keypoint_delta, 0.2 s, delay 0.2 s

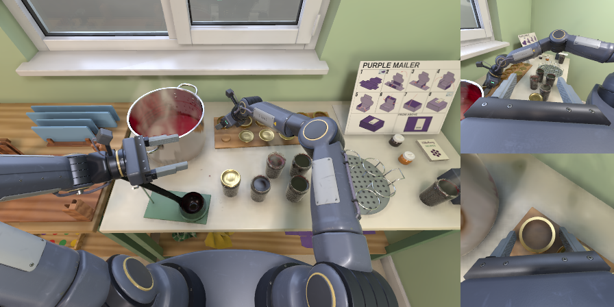R -21 728 693, -43 80 42, 70 0 71, 86. L -130 450 326, 92 15 36, 36 0 -93, 81. Base. Head 0 54. Camera 755, 0 82 58, 100 0 0

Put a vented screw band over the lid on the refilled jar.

R500499499 L500500500 E501500
